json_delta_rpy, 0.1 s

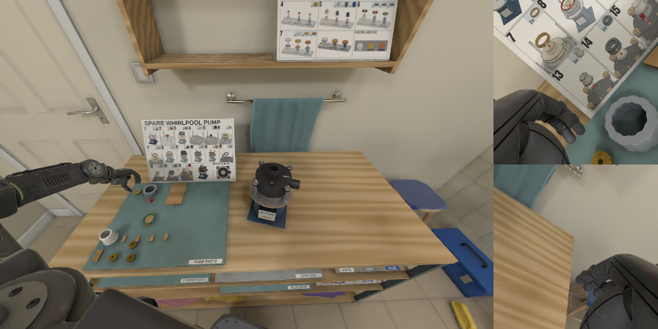R 418 -383 383, 0 0 -100, 100 0 0, 81, tips 13 -10 103, 18 89 104, 3 90 105, -11 90 102, -24 88 86. L 429 641 65, 0 -1 -100, -99 -17 0, 35, tips 13 -15 105, 20 -63 105, 5 -63 105, -8 -34 56, -18 -33 50. Base. Head 18 42. Camera 131 26 614, 71 23 -67, 31 -95 0

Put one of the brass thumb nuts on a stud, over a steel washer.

{"left": {"position": {"x": 0.1, "y": -0.2, "z": -10.0}, "grip": 0.44}}
